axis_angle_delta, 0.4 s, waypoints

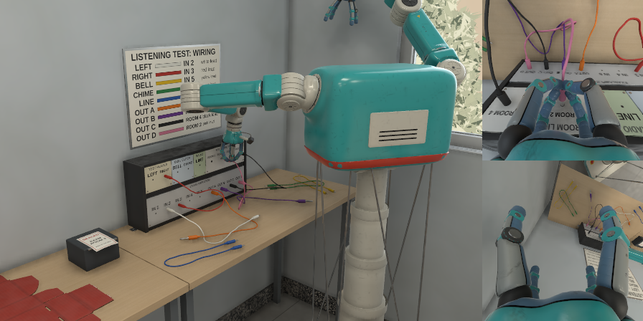R 480 -90 1488, 14 10 -98, -17 98 7, 126, tips 0 -73 123, 72 0 123, 0 72 123, -72 0 123. L 417 386 957, 13 7 -99, -98 16 -11, 7, tips 0 6 120, 7 0 121, 0 -14 123, -14 0 123. Base. Camera -1316 776 1485, 93 -23 -29, -24 -97 -1

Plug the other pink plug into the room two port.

right position: 0.0 0.0 0.0; middle: 0.0 0.0 0.0
left position: 0.9 0.6 0.1; rotation: 0.12 -0.20 -0.97 0.1; gripper: 0.0; thumb: 0.0 -2.1 -1.7; index: -3.2 0.0 -3.0; middle: 0.0 3.7 -3.2; ring: 3.8 0.0 -3.3
base: 0.0 0.0 0.0
